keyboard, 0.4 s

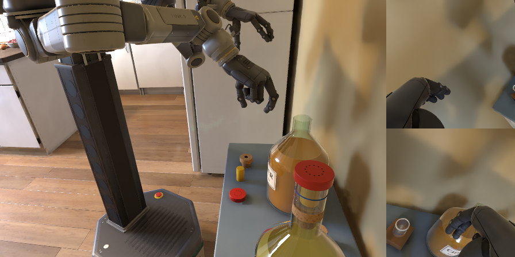R 138 289 628, 9 99 6, 82 -4 -57, 50, tips 15 15 124, 24 79 125, 6 80 125, -10 41 66, -21 39 60. L 185 193 922, 27 94 -20, -77 33 55, 96, tips 15 12 123, 21 -106 124, 4 -106 125, -13 -107 122, -28 -104 102. Base. Camera 1233, -4 48 88, 100 9 0

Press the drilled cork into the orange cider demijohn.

R> a6 f33 w13 k6 q15
